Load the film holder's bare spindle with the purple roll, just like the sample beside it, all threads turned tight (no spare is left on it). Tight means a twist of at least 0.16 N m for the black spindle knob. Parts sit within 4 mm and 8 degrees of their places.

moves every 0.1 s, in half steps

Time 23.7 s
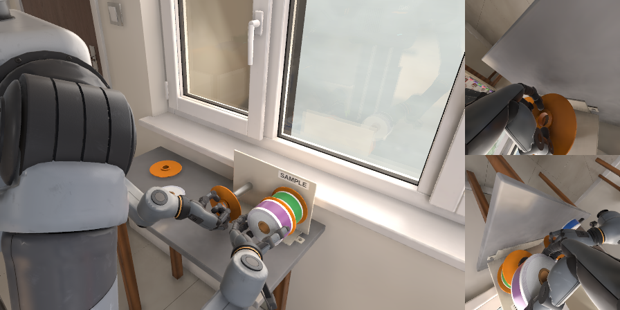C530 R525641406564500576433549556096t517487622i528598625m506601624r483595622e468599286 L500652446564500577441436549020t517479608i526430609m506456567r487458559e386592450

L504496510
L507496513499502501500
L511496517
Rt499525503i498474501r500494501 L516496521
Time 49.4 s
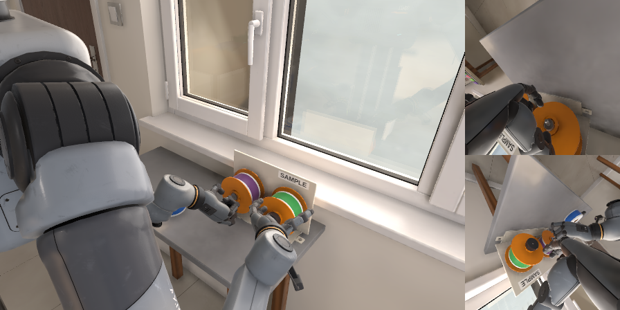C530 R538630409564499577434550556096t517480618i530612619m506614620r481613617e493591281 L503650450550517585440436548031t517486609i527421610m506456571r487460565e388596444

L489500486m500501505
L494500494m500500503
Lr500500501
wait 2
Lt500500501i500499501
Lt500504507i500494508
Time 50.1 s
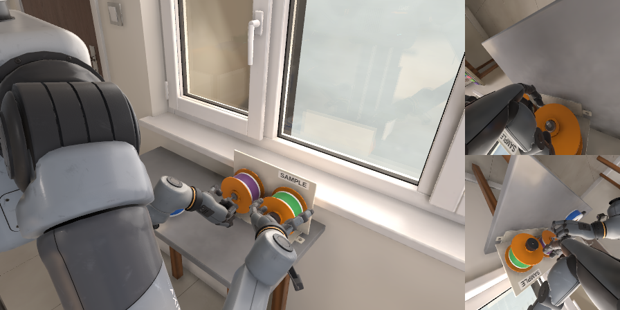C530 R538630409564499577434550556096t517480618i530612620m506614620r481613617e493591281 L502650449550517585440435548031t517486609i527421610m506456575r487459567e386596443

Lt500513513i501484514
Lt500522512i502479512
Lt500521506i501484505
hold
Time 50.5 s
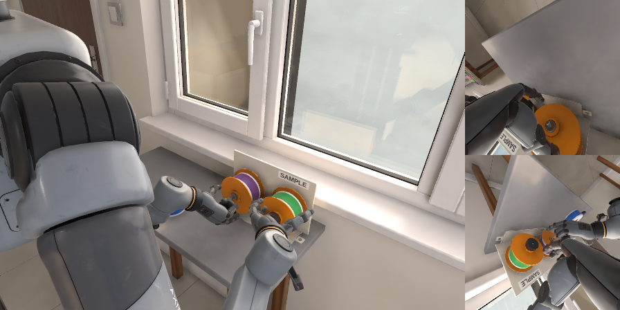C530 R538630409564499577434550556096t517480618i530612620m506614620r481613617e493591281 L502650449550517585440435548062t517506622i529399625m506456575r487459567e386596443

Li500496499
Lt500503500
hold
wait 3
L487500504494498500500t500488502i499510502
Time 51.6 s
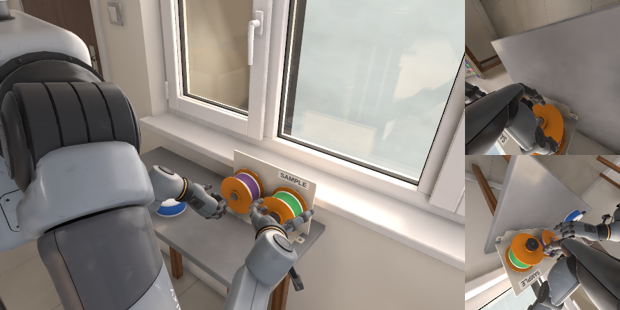C530 R538630409564499577434550556096t517480618i530612619m506614620r481613617e493591281 L492650453542532585438443553045t517495624i527412625m506456575r487459567e377592446

L403484545453478505500t500499500
L399482546452478506500t500497500i500499500
L399482549452476506500t501493500i500504500m500500499r500500499e427400543
L397484550452476506500t500490500i499509500m500500497r500500497
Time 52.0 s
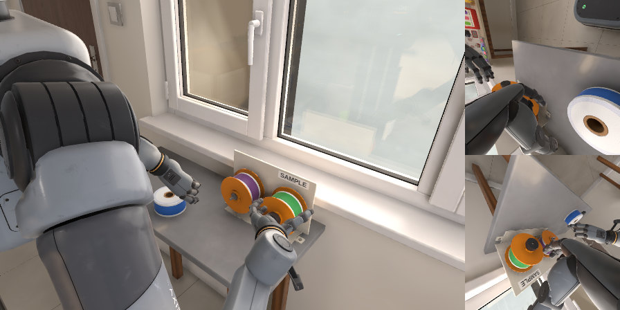C530 R538630409564499577434550556096t517480618i530612619m506614620r481613617e493591281 L469647463527562573430460560041t517492624i527412626m506456575r487459567e359575455

L399488552452476506500t500490500i499510500
L397494550451476507500t500505500i500498500m500500501r500500501
L401500549452476506500
L424502540465482505500
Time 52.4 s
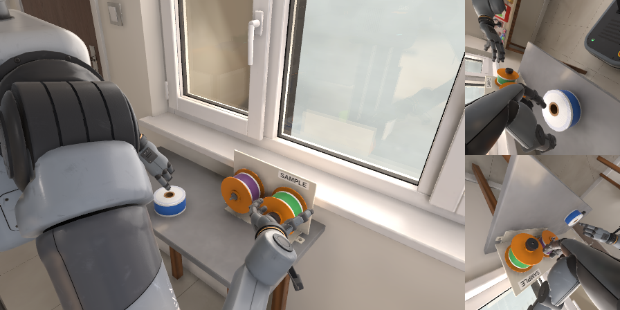C530 R538630409564499577434550556096t517480618i530612619m506614620r481613617e493591281 L447646473513586549422479558038t517490624i527416626m506456574r487459566e351548461

L448506530476488504500i500498499m500500501
L461508523480490503500
L462508522480490503500
L462508522480490503500
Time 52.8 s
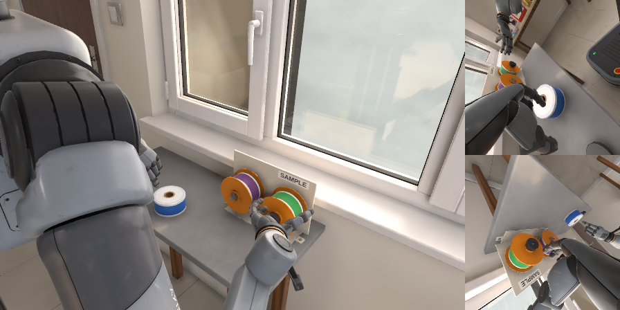C530 R538630409564499577434550556096t517480618i530612619m506614620r481613617e493591281 L438648477508593536418486555042t517493624i527414625m506456575r487459566e353535465

L465510522483492503500
L470510516486492503500
L473510510486492503500
L475512509486494503500
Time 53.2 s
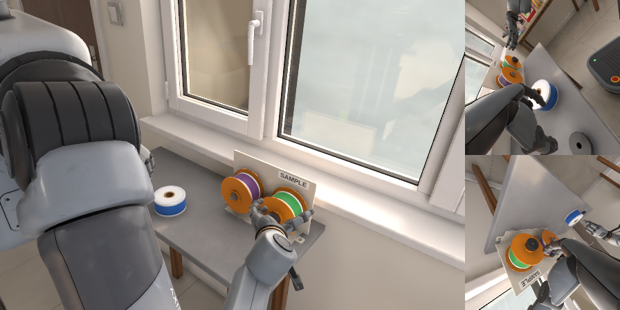C530 R538630409564499577434550556096t517480618i530612619m506614620r481613617e493591281 L429651482505597525414491551042t517493624i527414625m506456575r487459566e358530468

L477512509486494503500
L476512510486494503500
L475514512484494502500
L470524516480492503500
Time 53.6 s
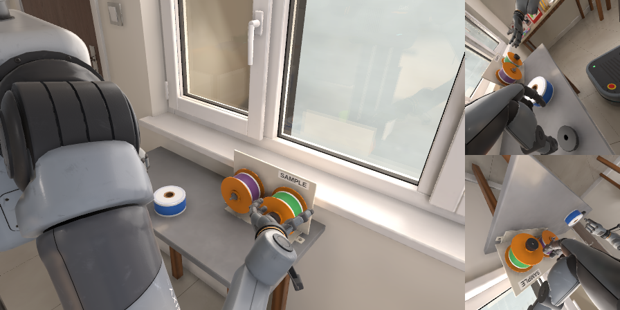C530 R538630409564499577434550556096t517480618i530612619m506614620r481613617e493591281 L424653484502599514412495548042t517493624i527414625m506456575r487459566e357533467

L466532517477490503500
L473528513482490502500
L485518507487494502500
L494508503
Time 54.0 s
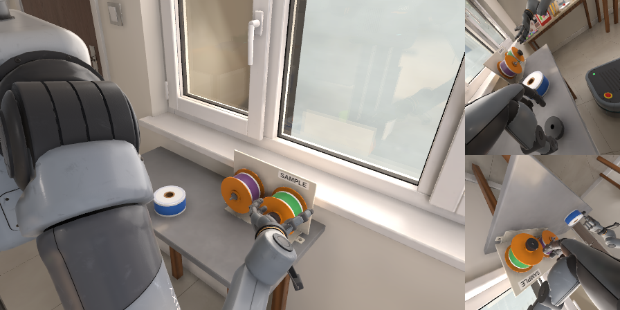C530 R538630409564499577434550556096t517480618i530612619m506614620r481613617e493591281 L418659486500600501409500542042t517493624i527414625m506456575r487459566e358539468

hold
hold
hold
hold
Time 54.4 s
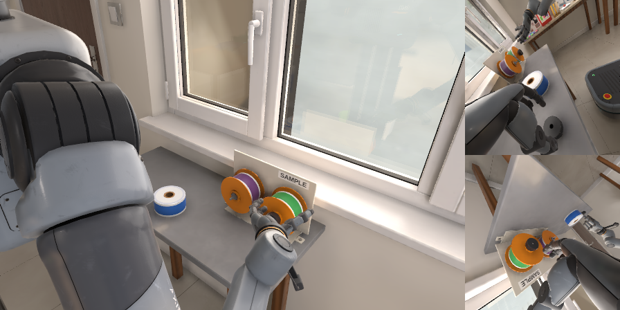C530 R538630409564499577434550556096t517480618i530612619m506614620r481613617e493591281 L419659486500600500409500542042t517493624i527414625m506456575r487459566e358540468

hold
L501504501t500496500i500506500
L500510503
L501518504i500506500
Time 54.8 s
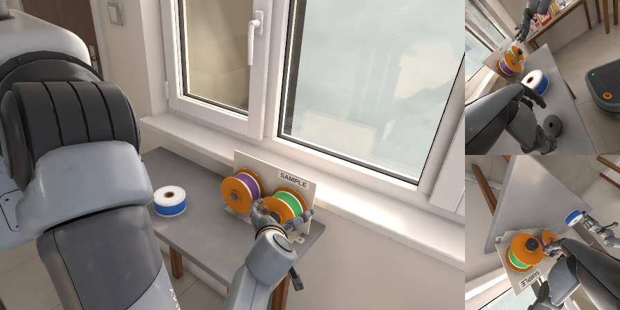C530 R538630409564499577434550556096t517480618i530612620m506614620r481613617e493591281 L419661486500600500409500542037t517491624i527418625m506456575r487459566e358541468

L503524503t500498500i500505500
L503526503t500498500i500505500
L501524501t500498500i500505500
L499518501t500497500i500504500
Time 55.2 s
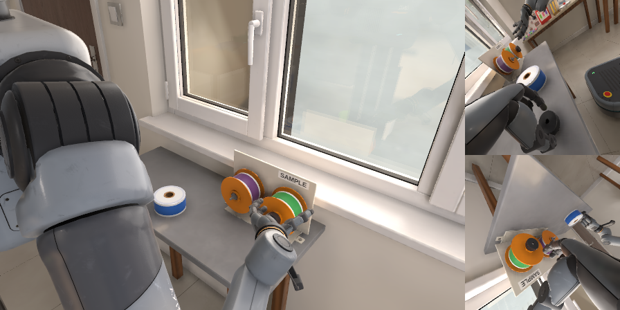C530 R538630409564499577434550556096t517480618i530612619m506614620r481613617e493591281 L419666487500600500409500542031t517488624i526425625m506456575r487459566e360546468

L500512500t500497500i500504500
L500506500t500496500i500504500
Lt500496500i500504500
Lt500495500i500504500
Lt500499500i500501500
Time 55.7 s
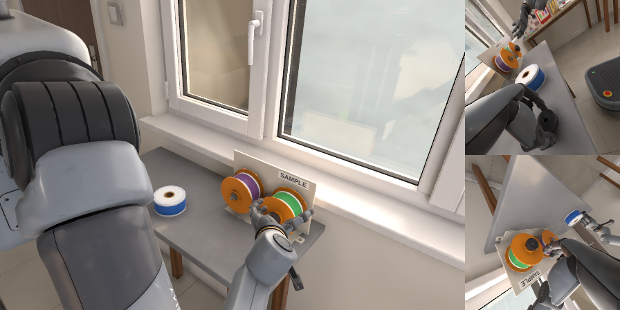C530 R538630409564499577434550556096t517480618i530612619m506614620r481613617e493591281 L419668487500600500409500542025t517484624i526429625m506456575r487459566e360547468

Lt500494499i500505499m500500499r500500499
Lt500488498i499511497m500500497r500500497
Lt501485498i499514497
Li499513497m500500497r500500497
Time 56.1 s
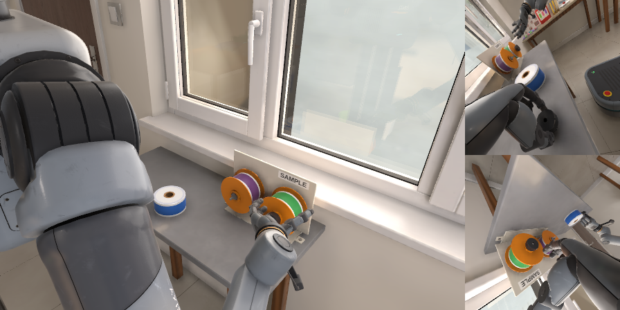C530 R538630409564499577434550556096t517480618i530612619m506614620r481613617e493591281 L419668487500600500409500542023t516482623i526430625m506456572r487459564e360547468

Lt502485498i499515497m500500497r500500497
L501492499503502500500i499515496m500500497
L506480497508506500500m500500497r500500497
L514464494518512501500m500500497
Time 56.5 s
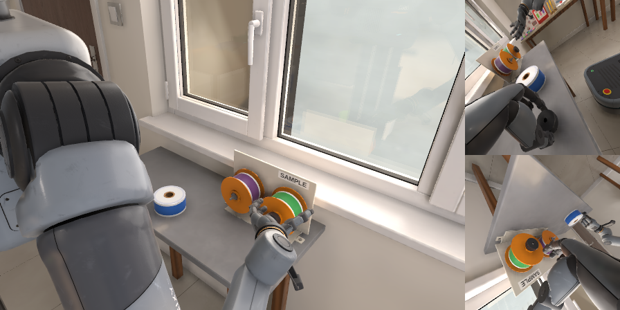C530 R538630409564499577434550556096t517480618i530612619m506614620r481613617e493591281 L420665487500600505411498545023t516483624i526430625m506456568r487459560e359545468

L523454491527516501500t503485497m500500497r500499497
L527458490525516500500
L527468490521514498500m500500497r500499498
L525474491520514500500
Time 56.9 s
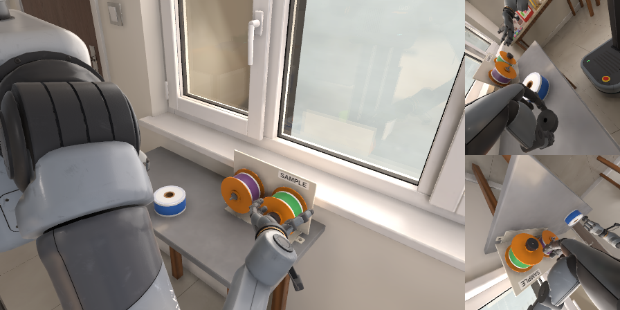C530 R538630409564499577434550556096t517480618i530612619m506614620r481613617e493591281 L426656485502597523416489554023t516483623i526430625m506456565r487458558e359535468

L525474491521512501500
L528476491518512501500t503485498m500499499r500499499
L531480486517512500500
L528486486517512500500
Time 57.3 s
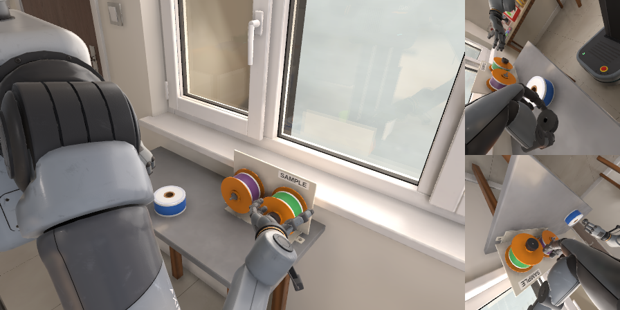C530 R538630409564499577434550556096t517480618i530612619m506614620r481613617e493591281 L431652484503594535421481558023t517483623i526431625m506455564r486457557e359532468

L531488486517512497500
L530488490517510497500
L531488488518510498500
L551486477528518500500
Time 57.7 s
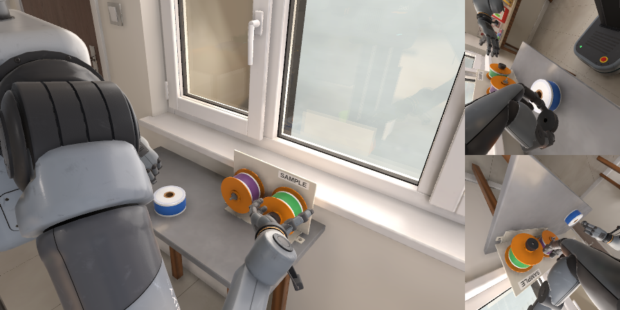C530 R538630409564499577434550556096t517480618i530612620m506614620r481613617e493591281 L438649481507589546426474562023t517483624i526431625m506455563r486457557e356537466

L573486465540526500500
L584490457545530500500
L587494454547530501500
L584498451547530501500
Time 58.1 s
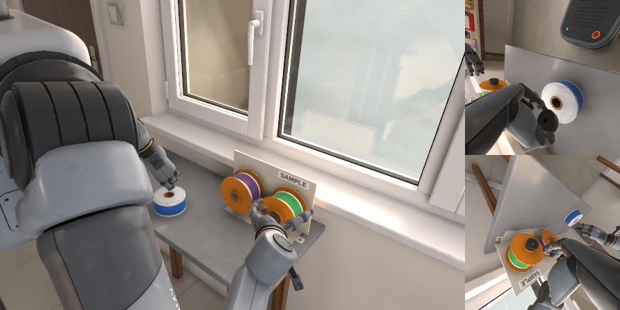C530 R538630409564499577434550556096t517480618i530612619m506614620r481613617e493591281 L458646472521567571441451564023t517483624i526431625m506455563r486457557e359554465

L582502448548530500500
L580506447547530498500
L580510444545530500500
L577514441547530501500
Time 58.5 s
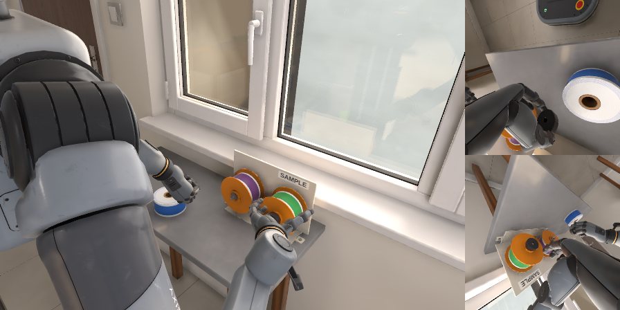C530 R538630409564499577434550556096t517480618i530612620m506614620r481613617e493591281 L476647460538539584454429554023t517483624i526431625m506455563r486457557e370574462

L576516440545530500500
L573518443545530500500
L570518448544530501500
L562516460537526500500
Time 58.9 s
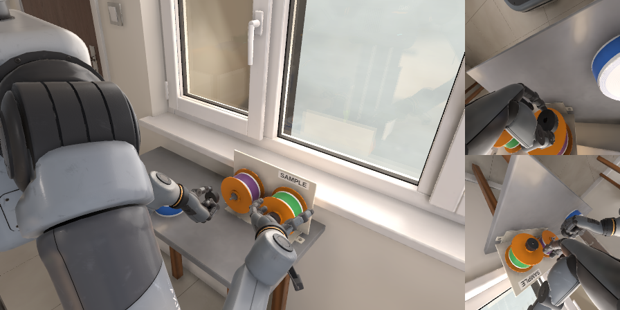C530 R538630409564499577434550556096t517480618i530612619m506614620r481613617e493591281 L492650448556511582464414536023t517483624i526431625m506455563r486457557e386588455

L551514471528520500500
L535510484520514500500
L521506493513510501500
hold
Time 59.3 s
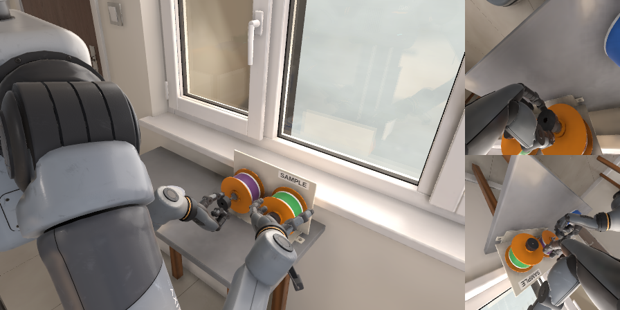C530 R538630409564499577434550556096t517480618i530612620m506614620r481613617e493591281 L500651445564500577467409527023t517483624i526431625m506455563r486457557e394591451

hold
hold
L500500500
hold
L503500503
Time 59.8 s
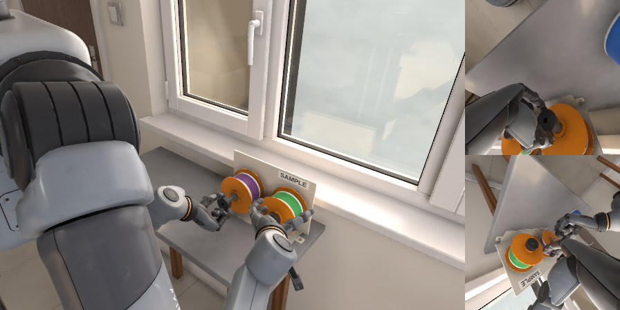C530 R538630409564499577434550556096t517480618i530612619m506614620r481613617e493591281 L500651445564500577467409527023t517483624i526431625m506455563r486457557e394591452

L504500504
L506500506
L507500507
L507500507
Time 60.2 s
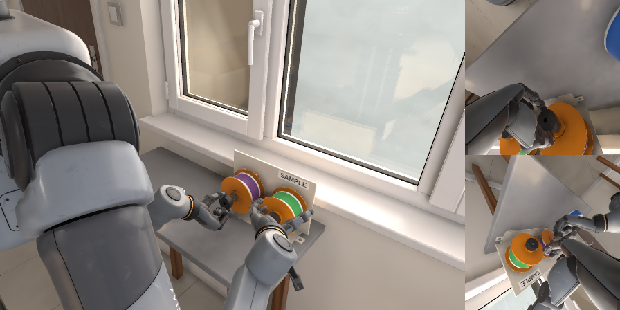C530 R538630409564499577434550556096t517480618i530612620m506614620r481613617e493591281 L501651446564500577467409527023t517483624i526431625m506455563r486457557e395591452

L506500506
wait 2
L500500500
hold
Lt501485497i499514496
L500500503
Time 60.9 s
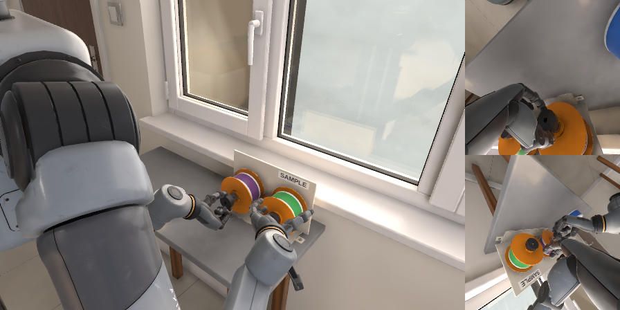C530 R538630409564499577434550556096t517480618i530612620m506614620r481613617e493591281 L501651447564500577467409527023t517483624i526431625m506455563r486457557e396591452

L503500506
L503500506
L504498504
L504498504
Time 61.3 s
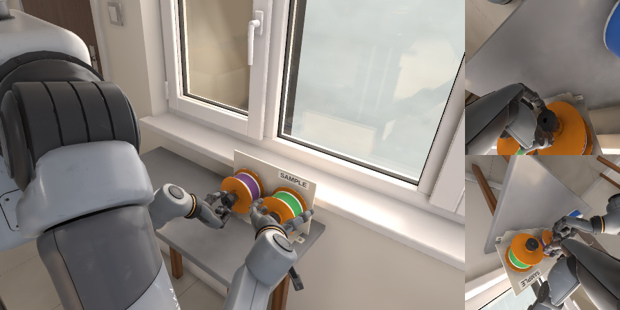C530 R538630409564499577434550556096t517480618i530612620m506614620r481613617e493591281 L502651448564500577467409527023t516482623i526430625m506455563r486457557e396591452

L506500506
L504500507
L503500506
hold
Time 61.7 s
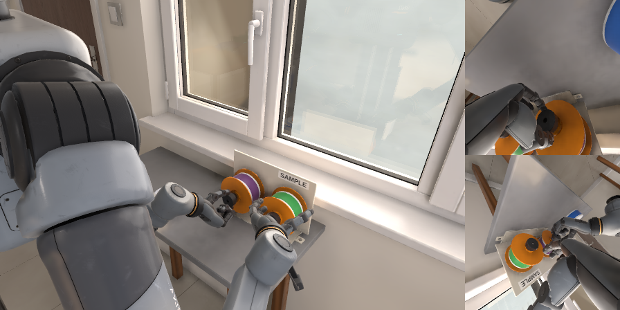C530 R538630409564499577434550556096t517480618i530612620m506614620r481613617e493591281 L503651449564500577467409527023t516482623i526430625m506455563r486457557e397590452

L501500501
L501500501
L503500503
L504500504
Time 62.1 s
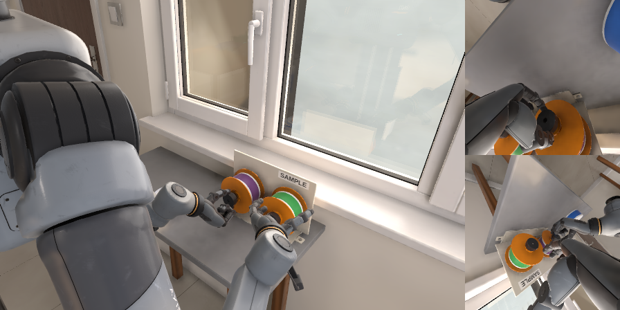C530 R538630409564499577434550556096t517480618i530612619m506614620r481613617e493591281 L504651450564500577467409527023t516482623i526430625m506455563r486457557e397590452

L504500504
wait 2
L501498501t501492499i499508498
L501496501t500499500i500501500
L500490503t500501500i500499500
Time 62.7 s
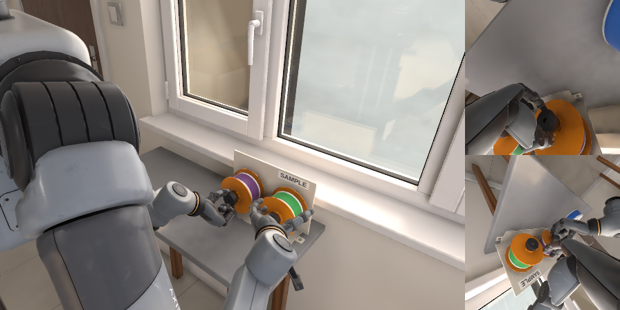C530 R538630409564499577434550556096t517480618i530612620m506614620r481613617e493591281 L504651450564500577468409527024t516483623i526429625m506455563r486457557e397590453

L500484503t500502500i500499500
L499478501t500503500i500500499
L497474503t500504500i500502500
L487482513t500506500i500500499m500501504r500501503
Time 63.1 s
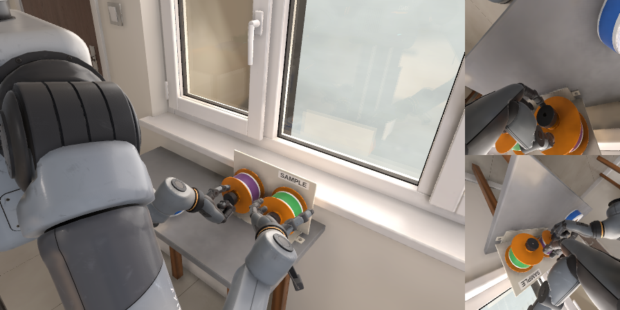C530 R538630409564499577434550556096t517480618i530612620m506614620r481613617e493591281 L503648450564501577468409528033t516485623i527417625m506455563r486457557e396589454

L476490521t501503500m500501507r500502506
L472490526t501501500m500502507r500503507
L475482520i499512500m500500506r500501506
L486468511i499514500m500500505r500500504
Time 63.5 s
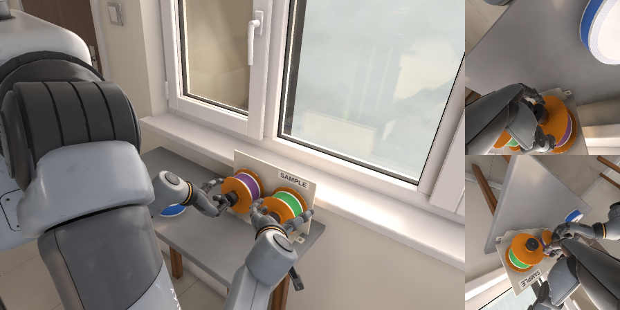C530 R538630409564499577434550556096t517480618i530612619m506614620r481613617e493591281 L498646455564501577468409527037t516488623i527412624m506457571r487460564e390586457

L499460501i498515500
L515458487i499513499r500500502
L525466477i499507500
L534480471i500501500
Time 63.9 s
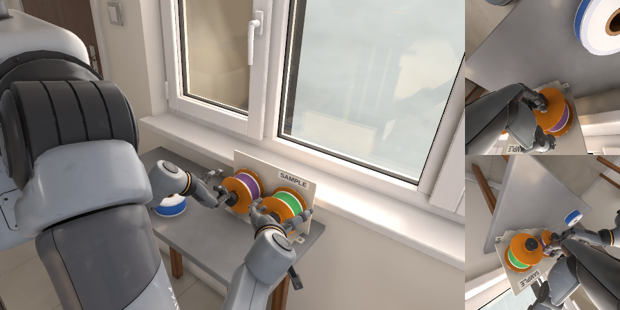C530 R537630409564499577434550556096t517480618i530612619m506614620r481613617e493591282 L499637454564500577468409527028t517488623i526429624m506456575r487460567e390584459

L537496474i500496501
L531512477i500494501
L525524483i501492501
L515532490i501491500
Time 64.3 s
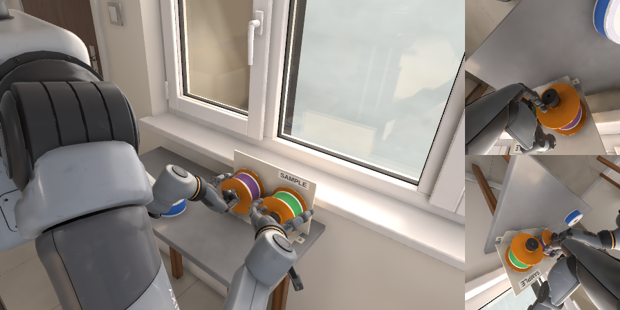C530 R538630409564499577434550556096t517480618i530612619m506614620r481613617e493591281 L506639448564500577467409527029t517488623i526428625m506456575r487460567e397588455

L501536499i501491500
L487536510i501492500
L473534521
R497498503 L462524530i500497500
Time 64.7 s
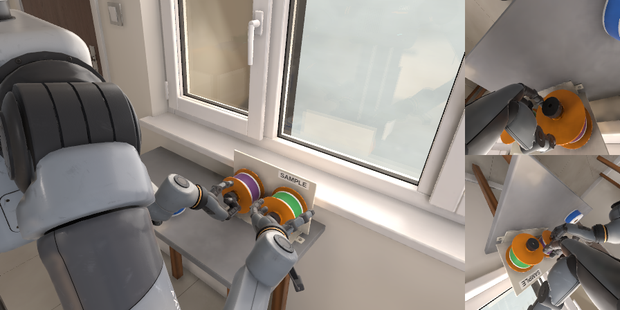C530 R538630408564499577434550556096t517480618i530612619m506614620r481613617e493591281 L505645449564500577467410528036t517488623i527414625m506456575r487460567e396589454

L461510531i500503500e473484519
L466496526i499507500
L476482519i499510501
L489470509i499511501
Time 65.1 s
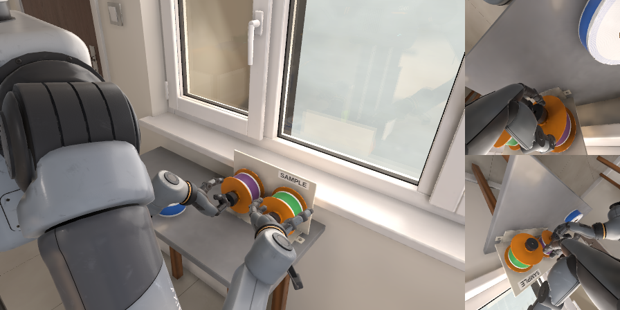C530 R537630409564499577434550556096t517480618i530612619m506614620r481613617e494591281 L498646455564500577467410527037t517488623i527412625m506456575r487460567e390586457

R501500496 L500462500i499511500
L514458489i499511500
L528462477
R503502497 L539476469i500502500
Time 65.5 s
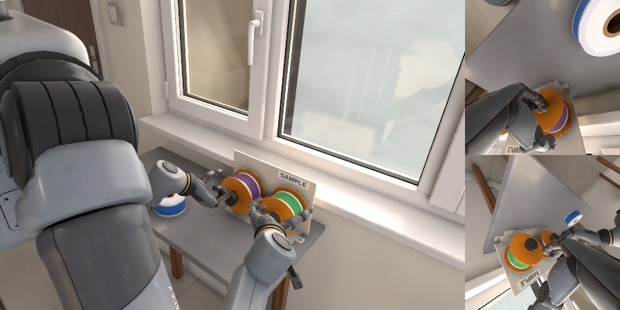C530 R537630409564499577434550556096t517480618i530612620m506614620r481613617e494591281 L499638454564500577468409527029t517488623i526427625m506456575r487460567e390584459

L541494470i500497500
L534510474i500494500
L524524481i501492500
L511532491i501491500
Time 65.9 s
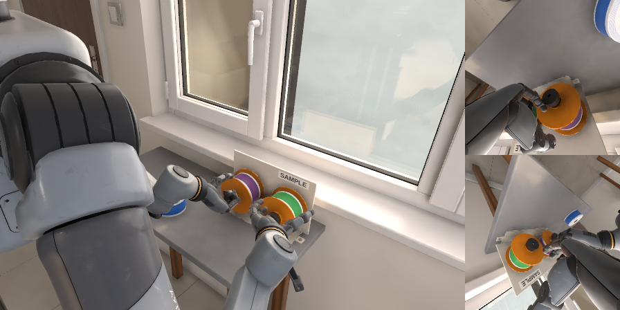C530 R538630408564499577434550556096t517480618i530612619m506614620r481613617e493591281 L506639448564500577467409527030t517488623i526427625m506456575r487460567e397588456

R499500501 L500534500i501491500
L487534510
R499498504 L473532521i500495500
R499498504 L464524531i500498500
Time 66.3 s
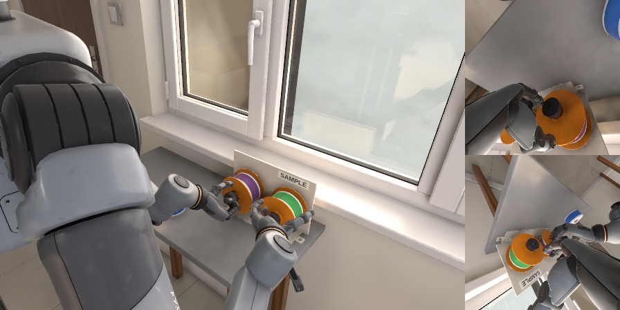C530 R538630409564499577434550556096t517480618i530612619m506614620r481613617e493591281 L505646449564500577467410528036t517488623i527414625m506456575r487460567e397589454

L462510533
L468494527i499507501
L476482519i499509501
L489470509i499510500e489480517
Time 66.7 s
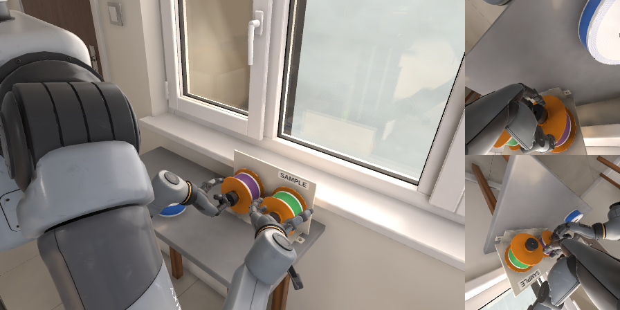C530 R538630409564499577434550556096t517480618i530612619m506614620r481613617e494591282 L498646455564500577468410528037t517488623i527413625m506456575r487460567e390586457

R500500497 L501460501i499510500
L514458489i499510500
L525462480i499508500
R504500496 L525476480
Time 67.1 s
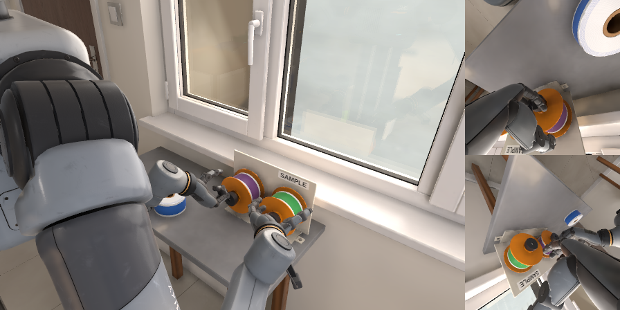C530 R537630409564499577434550556096t517480618i530612619m506614620r481613617e493591282 L499638455564500577468409527030t517488623i526426625m506456575r487460567e391584459

Li500498500
Li500496500
Li500494500
R497500503 L499502501i501492500
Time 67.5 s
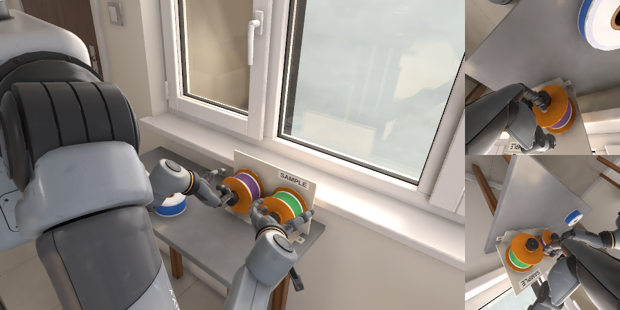C530 R538630409564499577434550556096t517480618i530612619m506614620r481613617e493591281 L501637453564500577468409527029t517488623i526427624m506456575r487460567e392584459

Li501491500
Li501490500
L503506500i501489501
L514504489i501488501
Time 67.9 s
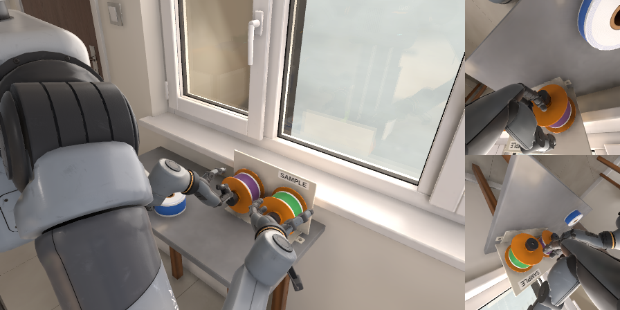C530 R537630409564499577434550556096t517480618i530612619m506614620r481613617e493591281 L500636453564500577467409527030t517488623i526426624m506456575r487460567e392584459

L530504479i501487501
L534516474i501487500
L528530480i501487500
L514538491i501488499
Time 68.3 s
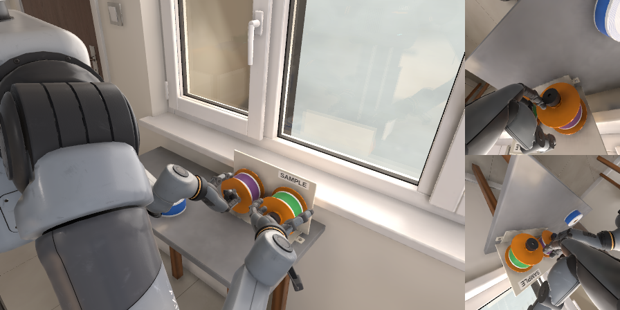C530 R538630409564499577434550556096t517480618i530612619m506614620r481613617e493591281 L507639448564500577467410527034t517488623i527418625m506456575r487460567e398587456

L497540503i501493500
L483534511
L473528519i500501500
L469518526i499505500
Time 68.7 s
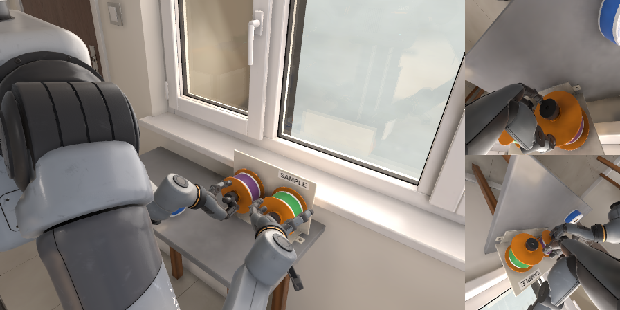C530 R538630409564499577434550556096t517480618i530612619m506614620r481613617e493591281 L504646451564500577467410527039t517488623i528409625m506456575r487460567e396589455

L468506527i499507500
L471488524i499509500
L479476519i499511500
L493464507i499512500
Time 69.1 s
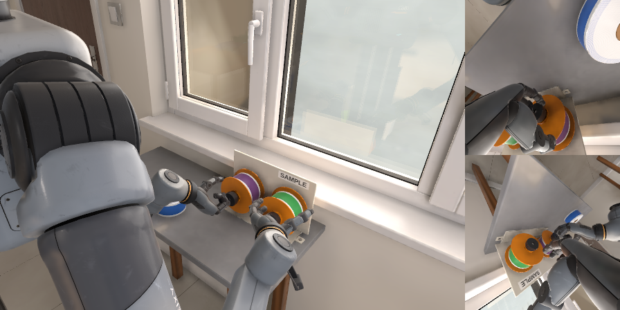C530 R538630409564499577434550556096t517480618i530612620m506614620r481613617e493591281 L498645456564501577468409527037t517488623i527412625m506456575r487460567e390585458

L507458493i499513500e503486514
L522460480i499511500
L536468469
R504502496 L542488469
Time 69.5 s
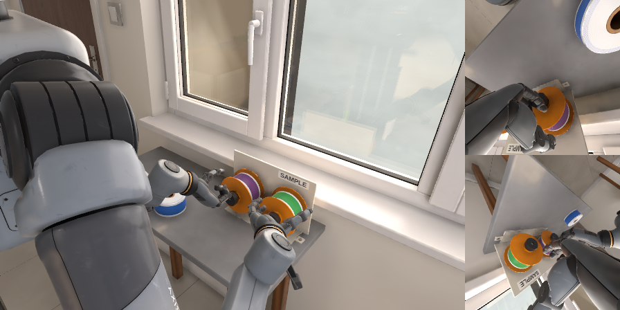C530 R537630409564499577434550556096t517480618i530612620m506614620r481613617e493591281 L500637454564500577468409527029t517488623i526428624m506456575r487460567e392584459

L539504471i500495501
R501500501 L528520480i500493501
R499500504 L517530489i501491501
L501536499i501491500
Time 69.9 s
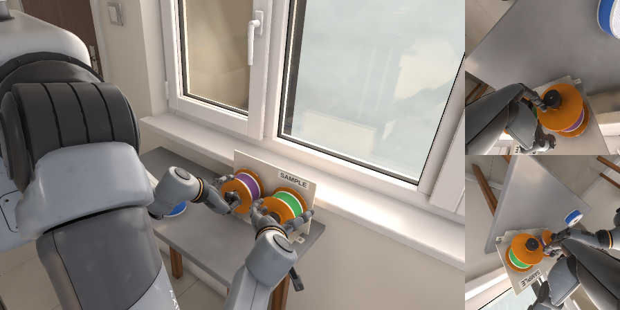C530 R538630409564499577434550556096t517480618i530612620m506614620r481613617e493591281 L507640448564500577467409527030t517488623i526426625m506456575r487460567e399588456

L489538509i501491500
L473534521
L461526531i500496500
R497498503 L461508534i500503500
